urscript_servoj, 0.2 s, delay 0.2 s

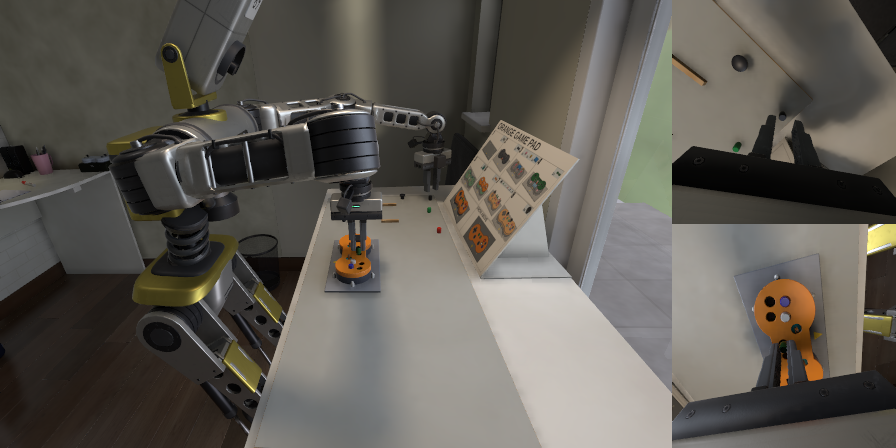R joints 100 12 -108 108 -85 72 4, 343 12 69, 0 0 -100, -100 1 0, 10. L joints 90 40 -109 40 -76 78 -62, 574 422 53, 0 0 -100, 87 49 0, 24. Torso joints 385. Base. Camera 375 -712 470, -10 90 -43, 99 8 -7
servoj([1.7406, 0.2032, -1.8774, 1.8781, -1.4872, 1.2637, 0.0745]) # right
rq_move(231) # right
servoj([1.5773, 0.6926, -1.8943, 0.7047, -1.3233, 1.3680, -1.0740]) # left
rq_move(200) # left
set_torso([0.385])
set_base([0.000, 0.000, 0.0000])

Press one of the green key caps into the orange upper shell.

servoj([1.7283, 0.1978, -1.8995, 1.8711, -1.5056, 1.2428, 0.0766]) # right
rq_move(255) # right
servoj([1.5797, 0.6923, -1.8942, 0.7048, -1.3231, 1.3706, -1.0742]) # left
set_torso([0.383])
set_base([0.000, 0.000, -0.0001])
